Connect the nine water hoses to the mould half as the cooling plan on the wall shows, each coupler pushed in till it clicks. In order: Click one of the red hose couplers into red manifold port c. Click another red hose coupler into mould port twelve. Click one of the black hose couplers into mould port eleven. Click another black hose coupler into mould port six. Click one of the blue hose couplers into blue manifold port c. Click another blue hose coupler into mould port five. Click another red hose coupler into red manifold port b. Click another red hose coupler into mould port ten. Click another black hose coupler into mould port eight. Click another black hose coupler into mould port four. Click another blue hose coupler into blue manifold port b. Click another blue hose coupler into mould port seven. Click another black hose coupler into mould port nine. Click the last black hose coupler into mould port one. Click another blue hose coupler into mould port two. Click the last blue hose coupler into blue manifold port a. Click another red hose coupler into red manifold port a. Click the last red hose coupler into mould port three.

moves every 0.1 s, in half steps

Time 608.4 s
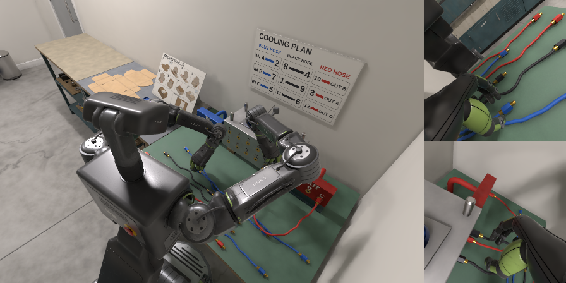C544 R564680419501598518565514425030t515524624i524569625m506569625r490540566l478539559e563615357 L489715437502599510579492561030t515475624i524431625m506430625r490459566l479461560e440649459

L488504494
L489504495500502500500
L492506496
L496510498
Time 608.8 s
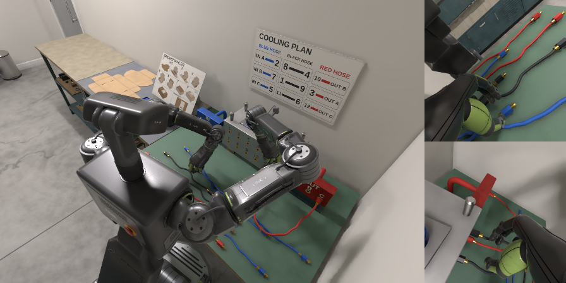C544 R564680419501598518565514425030t515524624i524569625m506569625r490540566l478539559e563615357 L488717436502599510579492560030t515475624i524431625m506430625r490459566l479461560e440649459

L496510498
L496510498
L496510498
L496510498
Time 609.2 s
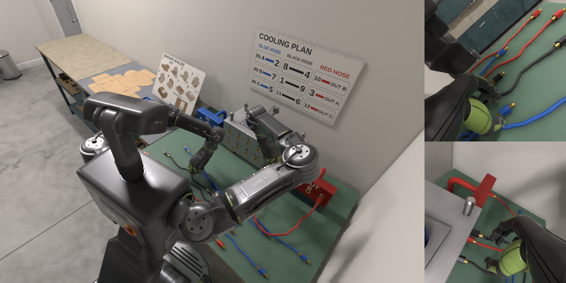C544 R564680419501598518565514425030t515524624i524569625m506569625r490540566l478539559e563615357 L487720436502599510579493561030t515475624i524431625m506430625r490459566l479461560e440651459

L497510500
L497510500
L497508500
L497508500
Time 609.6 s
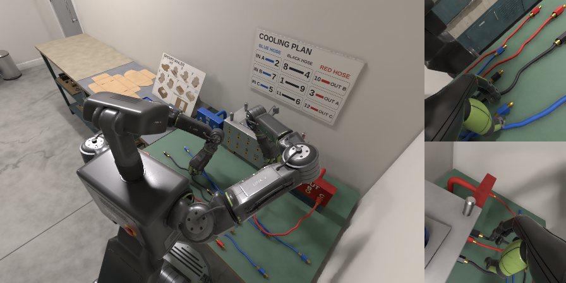C544 R564680419501598518565514425030t515524624i524569625m506569625r490540566l478539559e563615357 L487722436502599510579493560030t515475624i524431625m506430625r490459566l479461560e440652459

L497510500
L497510500
L499510498
L499508498
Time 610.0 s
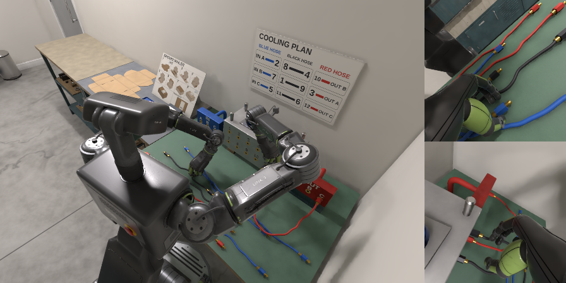C544 R564680419501598518565514425030t515524624i524569625m506569625r490540566l478539559e563615357 L487724436502600510579493560030t515475624i524431625m506431625r490459566l479461560e440653459

L497506500
L497506500
hold
hold
Lt500496500i500504500m500503501
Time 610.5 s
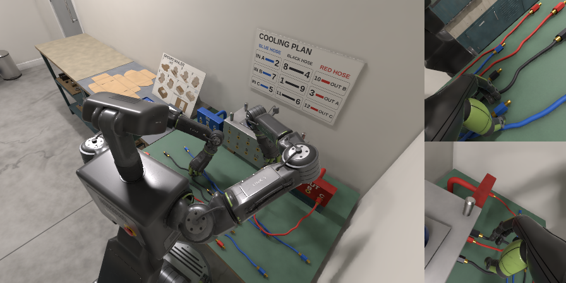C544 R564680419501598518565514425030t515524624i524569625m506569625r490540566l478539559e563615357 L487724436501600509579493560029t515475624i524431625m506432624r490459566l479461560e440654458

hold
hold
Lt500497500i500504500m500503501
Lt500497500i500504500m500503501
